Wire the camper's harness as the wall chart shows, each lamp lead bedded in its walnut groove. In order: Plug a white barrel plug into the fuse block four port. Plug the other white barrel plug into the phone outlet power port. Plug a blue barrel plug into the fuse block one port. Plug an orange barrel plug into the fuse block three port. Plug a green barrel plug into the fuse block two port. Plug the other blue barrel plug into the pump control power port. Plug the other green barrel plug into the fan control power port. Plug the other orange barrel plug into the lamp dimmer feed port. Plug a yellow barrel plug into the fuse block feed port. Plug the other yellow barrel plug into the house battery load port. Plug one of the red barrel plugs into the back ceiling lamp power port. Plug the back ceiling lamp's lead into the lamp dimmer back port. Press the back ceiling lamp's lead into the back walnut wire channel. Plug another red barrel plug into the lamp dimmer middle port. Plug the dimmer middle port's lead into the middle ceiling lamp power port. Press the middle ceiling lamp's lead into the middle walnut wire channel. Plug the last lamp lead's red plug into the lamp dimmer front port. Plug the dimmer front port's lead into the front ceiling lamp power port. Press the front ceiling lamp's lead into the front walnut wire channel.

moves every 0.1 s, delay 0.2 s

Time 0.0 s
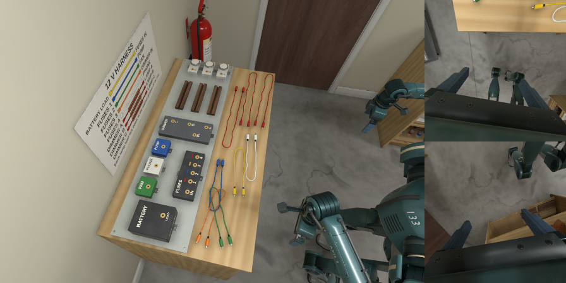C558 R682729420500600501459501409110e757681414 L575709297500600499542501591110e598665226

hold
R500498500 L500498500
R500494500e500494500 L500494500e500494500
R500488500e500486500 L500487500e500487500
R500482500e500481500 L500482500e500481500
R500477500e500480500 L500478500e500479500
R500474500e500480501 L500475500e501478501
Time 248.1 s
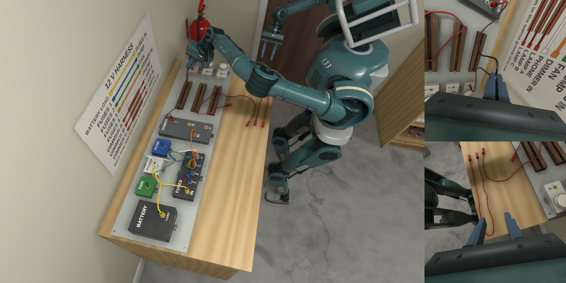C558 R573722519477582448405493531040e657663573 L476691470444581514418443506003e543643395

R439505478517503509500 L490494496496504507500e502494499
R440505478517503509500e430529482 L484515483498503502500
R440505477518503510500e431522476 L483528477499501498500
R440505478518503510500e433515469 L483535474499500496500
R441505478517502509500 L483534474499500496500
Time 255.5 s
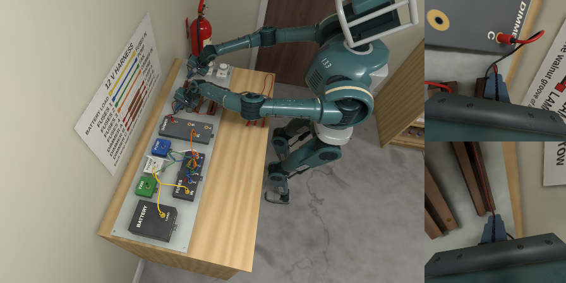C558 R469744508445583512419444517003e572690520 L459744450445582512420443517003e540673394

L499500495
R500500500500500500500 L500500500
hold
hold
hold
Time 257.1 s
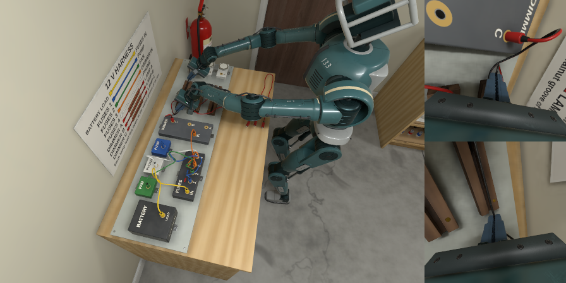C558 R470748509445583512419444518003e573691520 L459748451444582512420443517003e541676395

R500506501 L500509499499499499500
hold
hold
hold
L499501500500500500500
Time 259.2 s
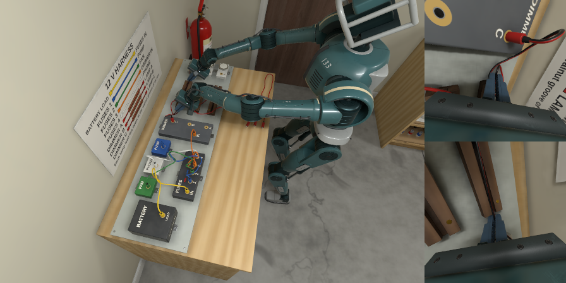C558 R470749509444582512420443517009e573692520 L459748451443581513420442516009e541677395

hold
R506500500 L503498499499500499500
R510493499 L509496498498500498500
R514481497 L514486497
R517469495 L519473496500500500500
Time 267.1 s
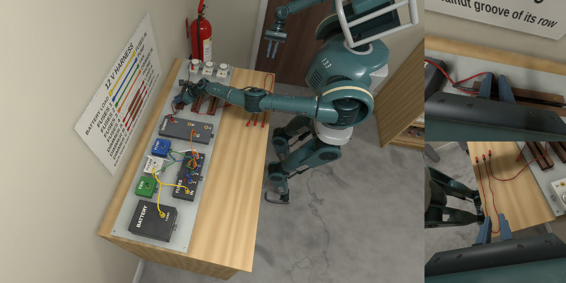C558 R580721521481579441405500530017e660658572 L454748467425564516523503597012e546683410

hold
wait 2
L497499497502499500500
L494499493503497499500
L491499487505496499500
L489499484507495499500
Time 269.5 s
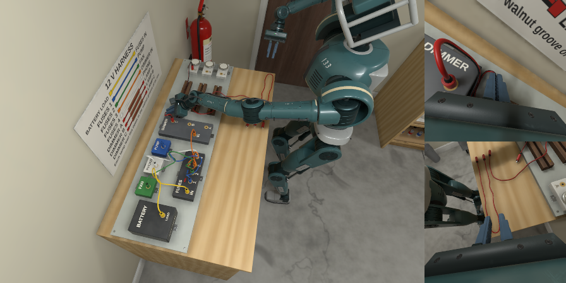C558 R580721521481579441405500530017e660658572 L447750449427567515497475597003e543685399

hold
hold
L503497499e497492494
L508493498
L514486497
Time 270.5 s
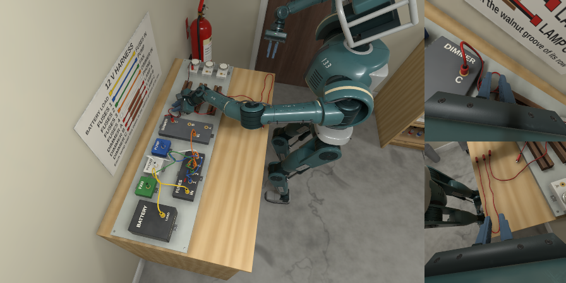C558 R580721521481579441405500530017e660658572 L456738446427567516497475597017e540675385

L514450505499503499500e502469486
L527460511497508500500e503472486
L540479516494511500500e503480490
L548496520493513500500e502489494
L551508522493515500500e501494498
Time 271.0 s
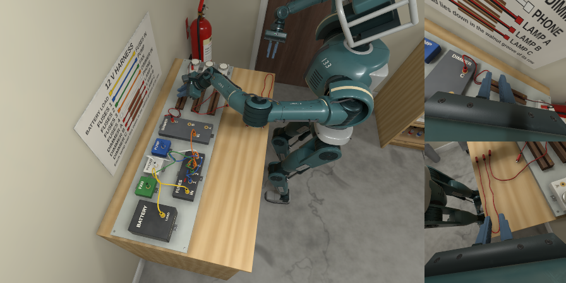C558 R580721521481579441405500530017e660658572 L467714449428567519505478597017e540657375

L551512521494515500500e500497502
L552513522494515500500e500496505
L552513522493515500500
L552513522493514500500
L552513521493514500500
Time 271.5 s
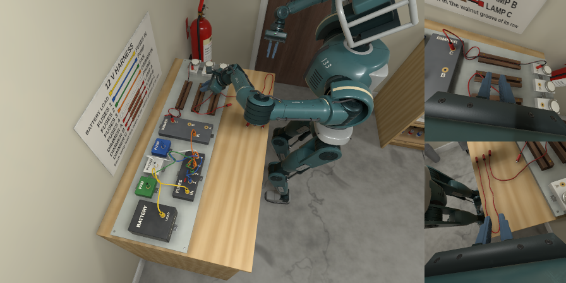C558 R580721521481579441405500530017e660658572 L495718461434570529532490594017e541653374

L546511518494513500500e499499516
L535508514496510500500e500497515
L522505509497507500500e500499510
L509503504
hold
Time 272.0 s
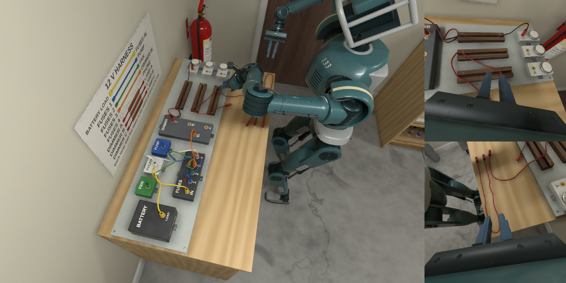C558 R580721521481579441405500530017e660658572 L518724470442573536552500585017e540653382

hold
hold
hold
L499503498500497495507
L498507495500493489500
L498510493500490483500
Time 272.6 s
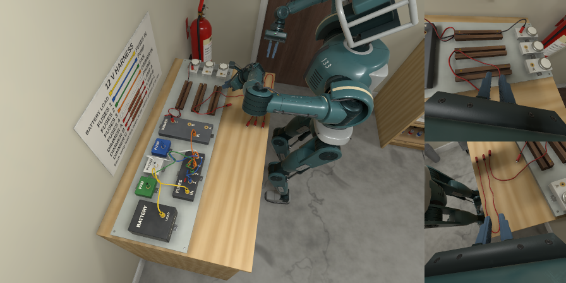C558 R580721521481579441405500530017e660658572 L520725471443574536553500585017e540653383

L498513492500487478500
L498514492499486476500e499507500
L498514492499485475500e499508501
L498513493500485476500
L499513493500486476500
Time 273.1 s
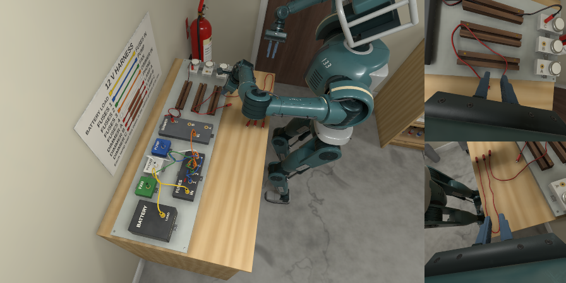C558 R580721521481579441405500530017e660658572 L518731467467591525529485594024e540656382

L499512493500486476500
L499512492499486476500
L499511493499486475500
L499511494500486476500
L498511494500485476500
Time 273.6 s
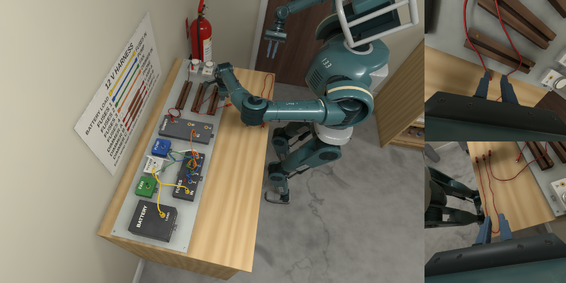C558 R580721521481579441405500530017e660658572 L517738463505598520494481598024e539665382

L498510494499486476500
L498509494499486476500
L498509495499486477500
L498507496500488481500
L498505497500492487500
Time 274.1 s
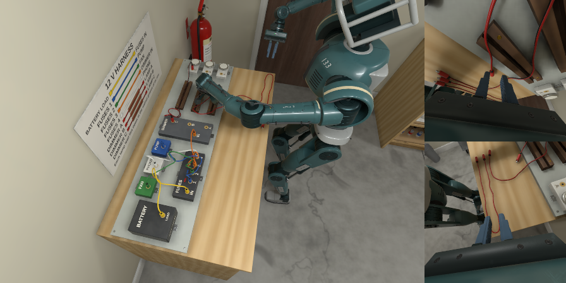C558 R580721521481579441405500530017e660658572 L516743459542587526460492592024e540677388

L499503498500496493500
hold
hold
hold
hold
hold
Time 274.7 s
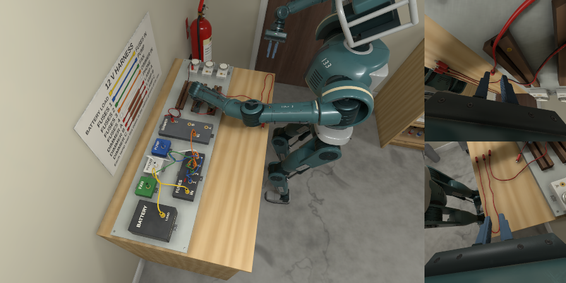C558 R580721521481579441405500530017e660658572 L516745458554578531451500587024e542683394

hold
L509500504501498498500e499499492
L518501509502496496500e499501486
L522505510503495495500e500506485
L521509510503495495500
L513510506
L507510504
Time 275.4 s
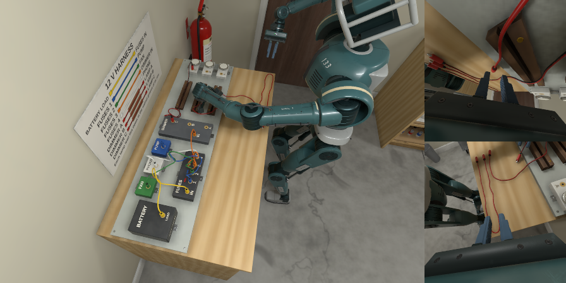C558 R580721521481579441405500530017e660658572 L522746461556575535446500584024e542684390

L503510502
L503510501
L502508501
L501506501
hold
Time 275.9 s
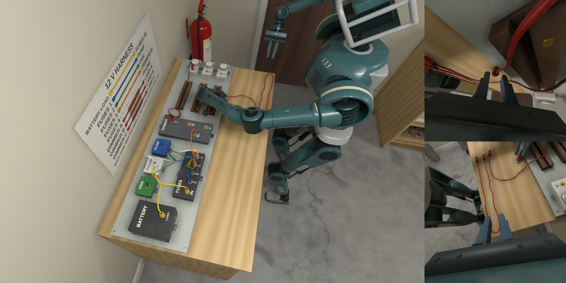C558 R580721521481579441405500530017e660658572 L527751464557573538444500583024e543688389

hold
L500500500
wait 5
L500500500500500500476
hold
hold
hold
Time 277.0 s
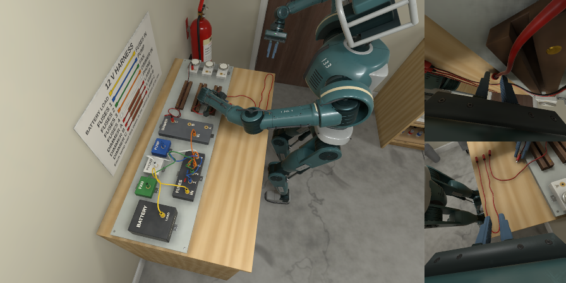C558 R580721521481579441405500530017e660658572 L527753464556573538445500583019e543688390

L500498500
L500487500
L500472500
L499456499500501501500
L496446496499502503500e492467488
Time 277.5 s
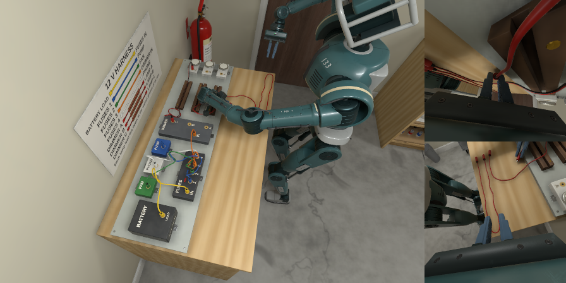C558 R580721521481579441405500530017e660658572 L527751464556573538444500583012e543687389

L487451488498507512500
L478464479497511520500
L472479475497513524500
L470491474496514525500
L470496474496514526500
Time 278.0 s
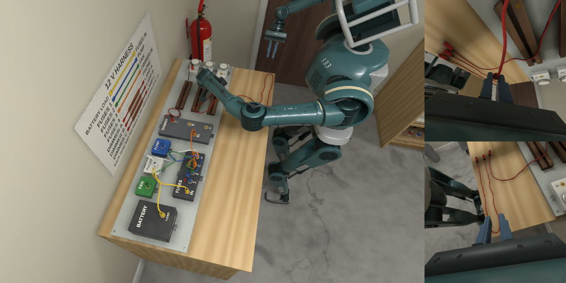C558 R580721521481579441405500530017e660658572 L521727459546583531453493588012e539671381

L468496474496514527500e502481482
L469496474496514526500e503480482
L469495475496514526500e505483479
L468495475496514526500
L469494476497514526500
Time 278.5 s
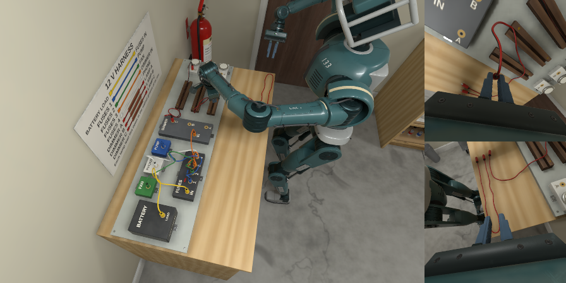C558 R580721521481579441405500530017e660658572 L505723444507598517484484597012e540660372

L469494476497513526500
L468496476496513526500
L468504478496513525500
L470514481497512522500
L478526489498507514500
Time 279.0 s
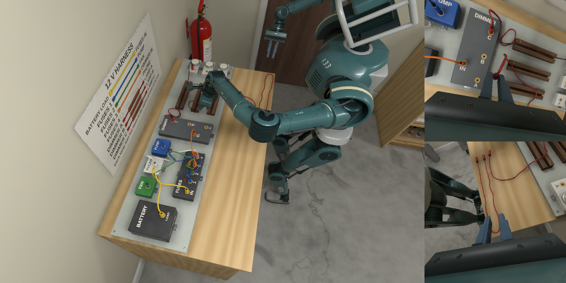C558 R580721521481579441405500530017e660658572 L487721431463592514517492598012e544656359

L487534497499503506500e497515505
L493531501500500502500
L495522502
L498512501
hold
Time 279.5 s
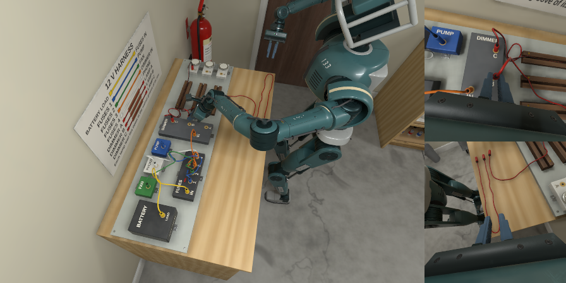C558 R580721521481579441405500530017e661658572 L477735426445582517529500596012e544664357

hold
hold
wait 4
L500502499
L500503499
L500505499
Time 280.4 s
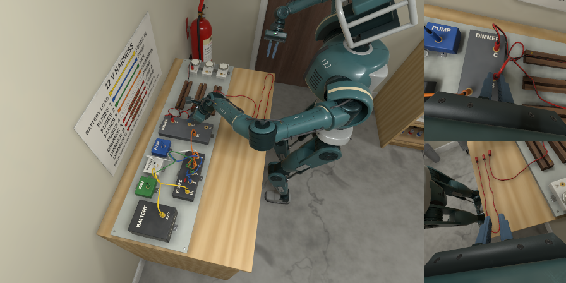C558 R580721521481579441405500530017e661658572 L477737427445582517529500596012e544665358

L500505500
L500505500
L500505500
L500505500
L500505500
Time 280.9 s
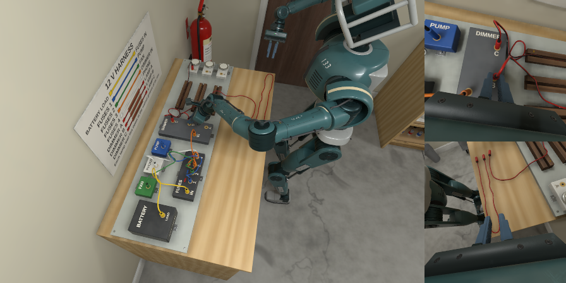C558 R580721521481579441405500530017e661658572 L477739426445582517529500596012e544666358

L500506500
L500500500
hold
hold
hold
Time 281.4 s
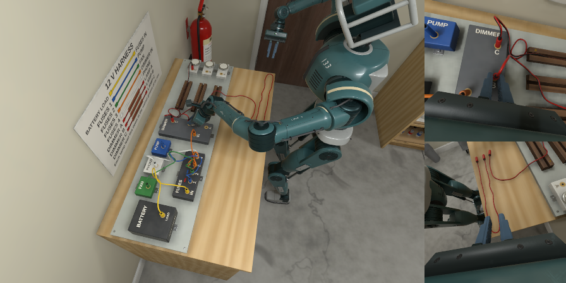C558 R580721521481579441405500530017e661658572 L477741426445582517529500596012e544667358

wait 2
L501499499500501500500
L502499499
L501501499
L500503500
L498504501
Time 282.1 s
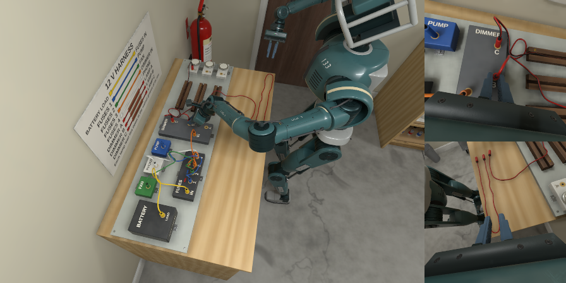C558 R580721521481579441405500530017e661658572 L477741426445582517530500595012e544667357

L498504501
L499505500
L499507500
hold
hold
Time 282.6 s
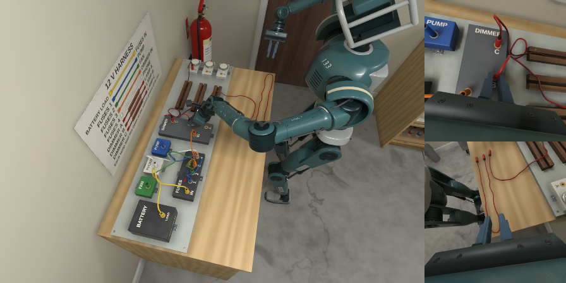C558 R580721521481579441405500530017e661658572 L477741426445582517530500595012e544668358

hold
L499508500499500498500
L499511500499500496500
L500513500499500496500
L500515500
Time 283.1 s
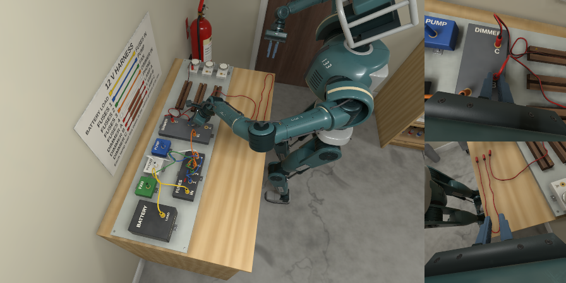C558 R580721521481579441405500530017e660658572 L477742426446583517530500595012e544668358

L500514500499500498500
hold
hold
L501505499
L501500500
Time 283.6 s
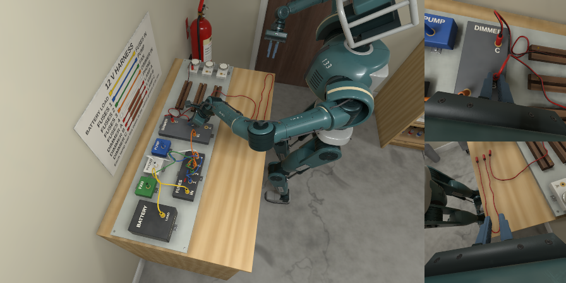C558 R580721521481579441405500530017e660658572 L477743426447583516530500595012e544669359

L501499500
hold
hold
hold
L501499500500500500514
hold
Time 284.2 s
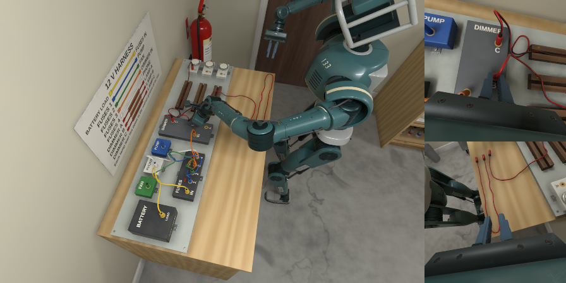C558 R580721521481579441405500530017e661658572 L477743426448584516530500595012e544668359

hold
hold
L500500499
L500499499
R498501494500500500507 L504492499
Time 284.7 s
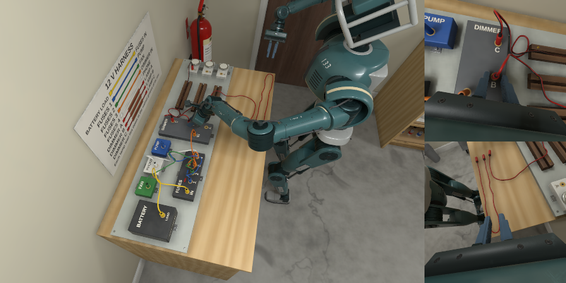C558 R580721521481579441405500530017e661658572 L477743426448584516530500595026e544668359

R494502483500501500500 L509481498
R490504470500502500500e493509502 L512467496e505479487
R486505457500502500500e473533506 L515452495e508473484
R482507447500502499500e462548504 L518446493501497497500e511473483
R480505447501503501500 L521451490504493493500e511476483
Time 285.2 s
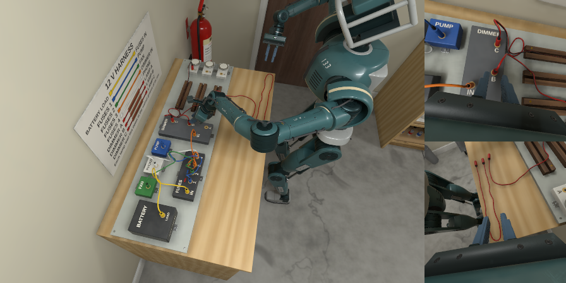C558 R577722512480579442405500532024e657661573 L481732425448584516530500595026e545663355

R481506448501503501500 L526465486507487489500
R482507448500503500500 L531484483509482485500
R482508448500503500500 L533499481510479483500
R481511449500503500500 L534505481511478482500
R482515451e458549463 L534507481511478482500
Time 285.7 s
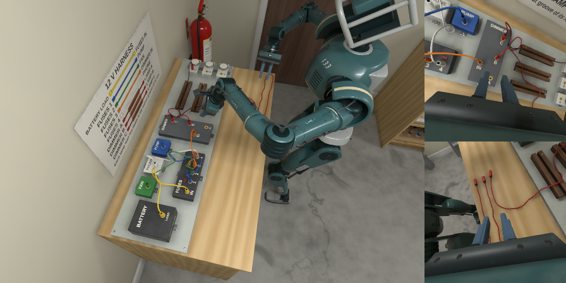C558 R567726482478579442407500536024e632687571 L495713418460590516507486599026e551653345

R483519451500502501500e471565448 L535506481511478482500
R483524453500503501500e482562442 L535506481510478482500
R484529455500503500500e487546447 L534506481510478483500
R486528461e492532456 L534506482511478483500
R490522471500501500500e498524465 L533505483511479482500
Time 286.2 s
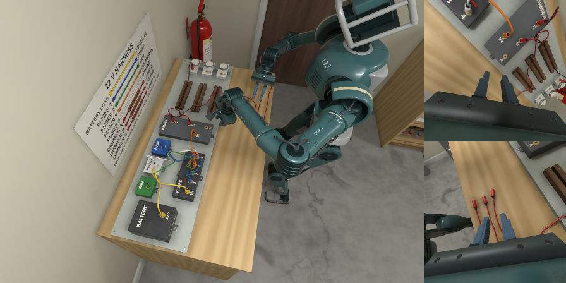C558 R557736455475579443408500540024e612716547 L514716408483596523460472587026e561657332

R494515482e502516477 L533504483511479482500
R498507493e503507490 L533504483511479483500
Re502502498 L533504483510479483500
L532504483510479483500
L532504482511478483500
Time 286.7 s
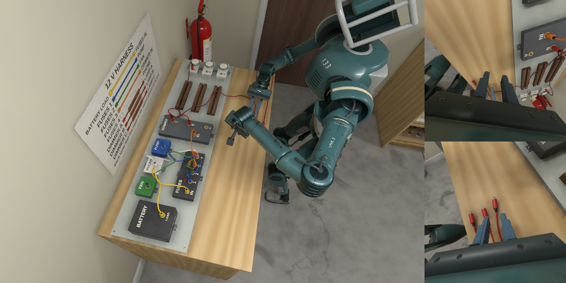C558 R554745444475579444409500541024e610727531 L532719398500592540421476556026e577662319

L532504482511478483500
R500500500 L528503485509482485500
L521502489507486488500
L512501493505491492500
L505501497
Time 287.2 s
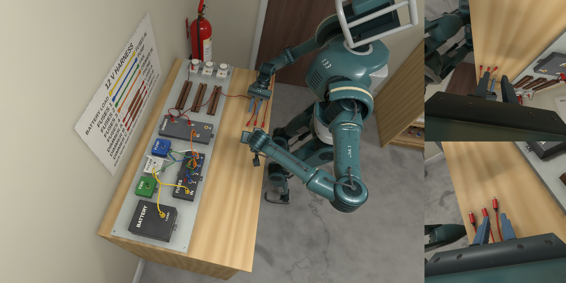C558 R554745444475579444409500541024e610728531 L549721389507581558402495518026e600667309

hold
hold
hold
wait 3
R496501493494501503500e511508494
R492503484488502506500e522518485
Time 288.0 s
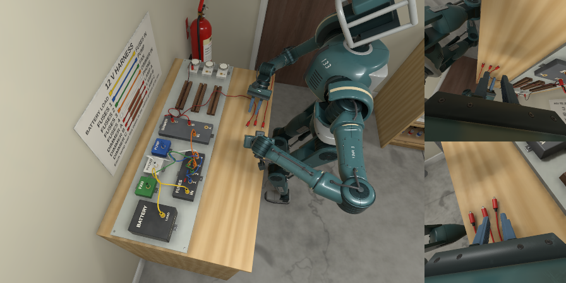C558 R554745444475579444409500541024e610728531 L551721388508579561401500513026e605667308

R488507477483503508500e532524476
R486510475482503509500e532521475
R491514484488502506500
R496515493495501503500
R499512497
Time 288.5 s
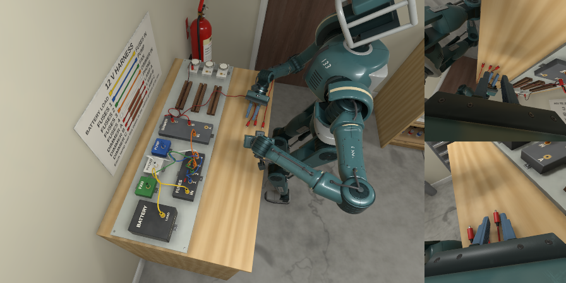C558 R549748435466561429410500544024e622736522 L551721388508579561401500513026e605667308

R500509499
R500505500
hold
hold
hold
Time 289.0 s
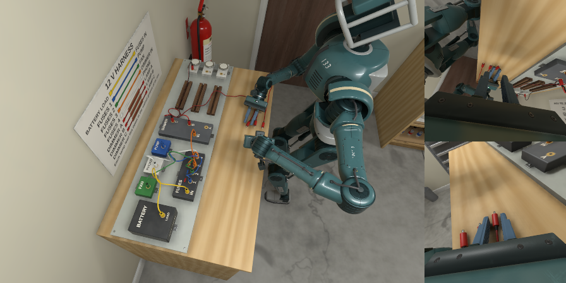C558 R548753433463557427410500544024e625737521 L551721388508579561401500513026e605667308

hold
hold
R500501500
R500502500
R500503500
R500504500
R500500500
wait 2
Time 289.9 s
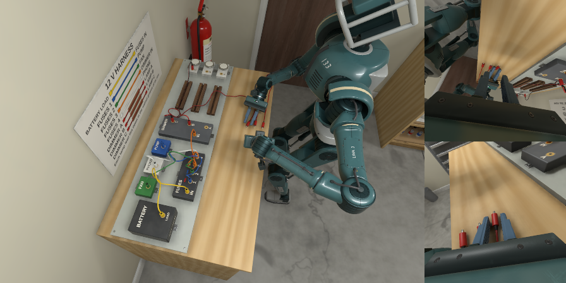C558 R548754433463557426410499544024e625737521 L551721388508579561401500513026e605667308

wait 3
R500500499
R500500499499501499476
hold
R500500500500500500500
hold
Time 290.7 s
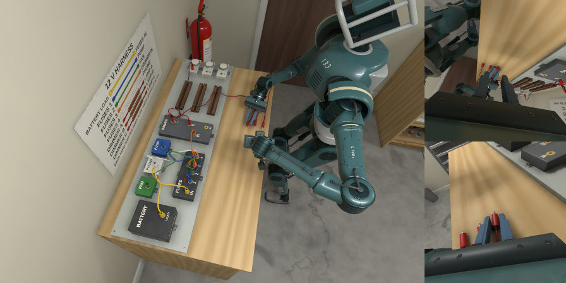C558 R548754433463557427411501545014e625737520 L551721388508579561401500513026e605667308

R500498500
R500487500
R500473500e496501493
R500457501501499500500e493503483
R498447504503498501500e484502479
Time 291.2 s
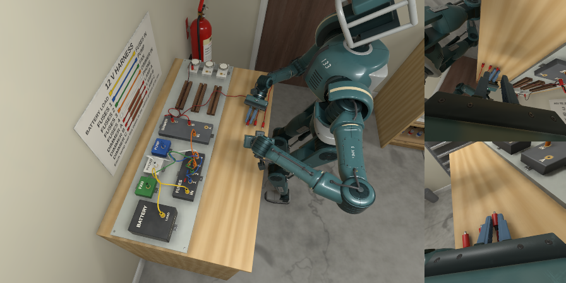C558 R548750433463557427411500545013e625737520 L551721388508579561401500513026e605667308

R492444511508494503500e463491491
R487449518513490505500
R483456525518485507500
R481464529521483508500
R480469530522483508500e449454520
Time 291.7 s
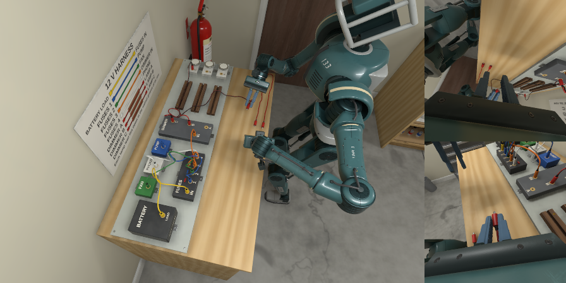C558 R544722439468565432407489534013e610734515 L551721388508579561401500513026e605667308

R479471531522483508500e456451520
R479472531522483508500e464451516
R479472531522483508500e469444520
R478472531522483508500e474435525
R478471531522483508500e481432524
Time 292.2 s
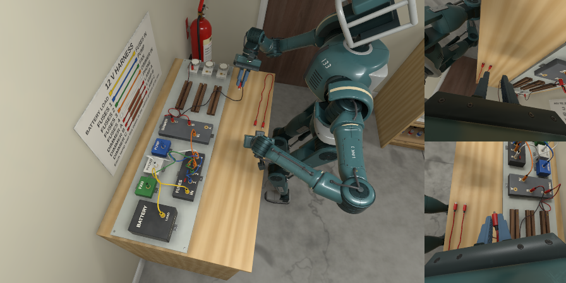C558 R533705455475585454405469494013e584710525 L551721388508579561401500513026e605667308

R478470531521483508500e488436518
R477470532521483508500e493442512
R477470531521483508500e496449506
R477469531522483508500e499452503 Le500500500
R477469531522483508500e501460501
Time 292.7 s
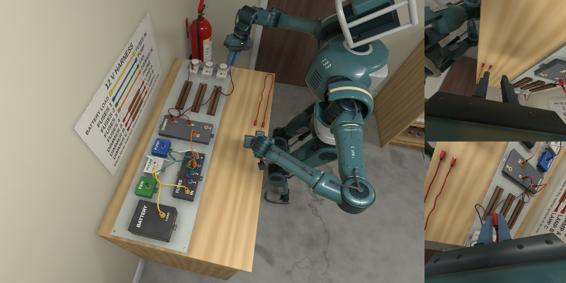C558 R521689472471594483420467451013e575675536 L551721388508579561401500513026e605667308

R476469531521483508500e501467498
R476470530521483508500
R476473530521483509500
R475487530521483509500
R476506530519485507500
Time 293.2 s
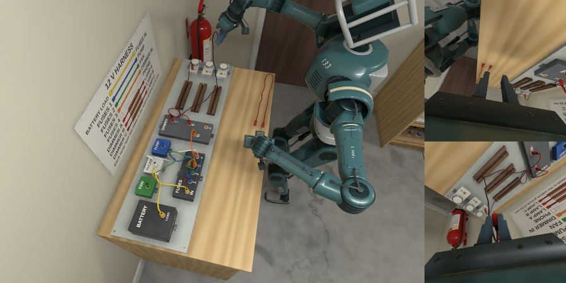C558 R508672489458590510445484418013e575655536 L551721388508579561401500513026e605667308

R483531522512491504500
R490551513
R494559508501499501500
R495560507
R496559507
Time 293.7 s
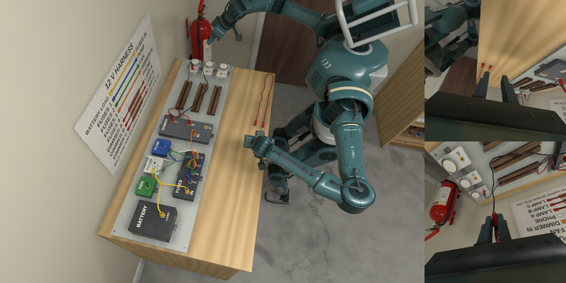C558 R498685501448582522461500408013e578659540 L551721388508579561401500513026e605667308

R496557508
R497553512
R498549516
R498541519e510516508
R499537521e511513509
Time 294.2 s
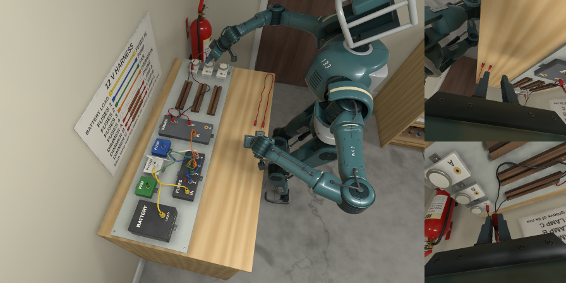C558 R496716507448582522462501408013e581675544 L551721388508579561401500513026e605667308

R499532523e511511509
R500529523499500500500
R500522519
R500516513
R500509508
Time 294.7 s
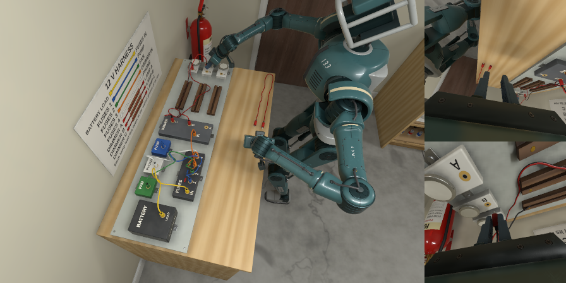C558 R495735519448582521462500408013e586683548 L551721388508579561401500513026e605667308

hold
hold
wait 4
R500503500
R500507501
R500508501
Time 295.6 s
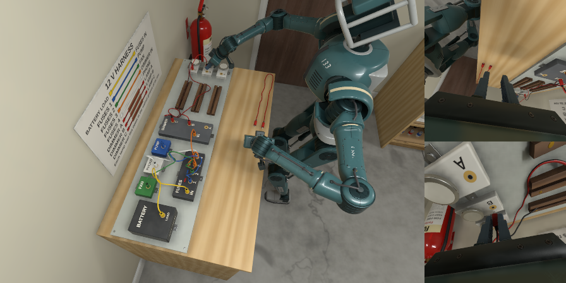C558 R495738522447582521462500408013e588685549 L551721388508579561401500513026e605667308

R500506501
R500505500
R500505500
R498505500
R497505501
